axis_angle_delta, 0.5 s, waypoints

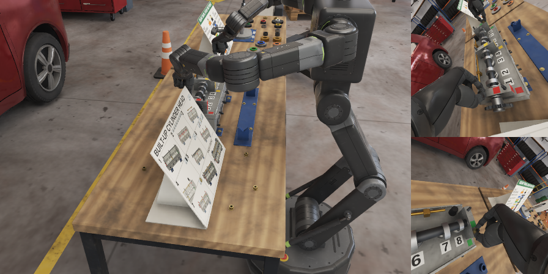R 451 -297 187, 1 0 -100, 69 -73 0, 0, tips 10 35 123, 16 56 125, 6 44 68, -10 40 59, -21 39 54. L 510 91 185, -1 0 -100, -26 97 0, 0, tips 19 -40 123, 21 -51 124, 6 -44 67, -10 -40 59, -21 -40 53. Base. Camera 201 1379 860, 16 -82 -55, -98 -18 -1

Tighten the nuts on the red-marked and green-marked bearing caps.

right position: -0.2 0.0 0.0; rotation: 0.02 0.05 -1.00 9.5; thumb: 1.0 2.1 -0.8; index: 0.4 -2.2 -1.0; middle: 0.0 0.0 -0.4; ring: 0.0 0.1 -0.3; little: 0.0 0.1 -0.2
left position: 0.5 0.0 0.2; rotation: -0.03 -0.03 -1.00 12.7; gripper: 0.1; thumb: -0.1 -2.0 -0.8; index: -0.1 1.5 -0.8; middle: 0.0 -0.1 -0.4; ring: -0.1 -0.2 -0.2; little: 0.0 -0.1 -0.2
base: 0.0 0.0 0.0
